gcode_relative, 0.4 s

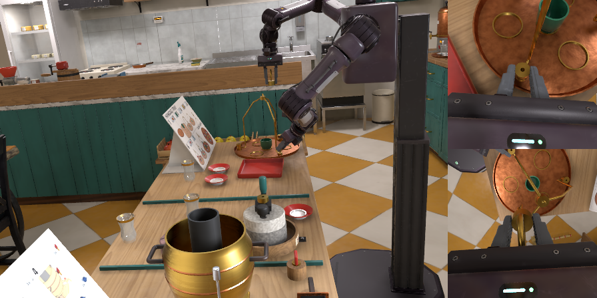R 463 -247 327, 1 0 -100, 99 15 1, 32. L 414 -125 45, 62 -34 -71, -48 -88 0, 22. Base. Camera 88 1716 651, 29 -91 -30, -96 -28 -10

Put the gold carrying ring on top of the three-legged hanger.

T1 G91 G1 X0.0 Y0.0 Z0.0 A0.0 B0.0 C0.0 S21.7
T2 G91 G1 X-0.9 Y-0.1 Z-5.4 A0.0 B0.0 C0.0 S13.3
